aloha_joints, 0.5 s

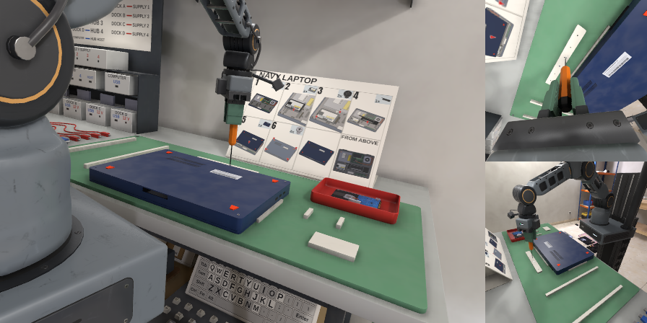R joints -18 50 64 0 66 -124, 616 186 141, 0 1 -100, -62 -79 -1, 18. Torso joints 540. Base. Camera -9 -317 257, 78 57 -27, 61 -78 12
[-0.321, 0.867, 1.112, 0.006, 1.155, -2.157, 0.19, 0.540, 0.000, 0.000, 0.000]

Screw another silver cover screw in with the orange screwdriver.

[-0.322, 0.867, 1.112, 0.006, 1.156, -2.156, 0.09, 0.540, 0.000, 0.000, 0.000]
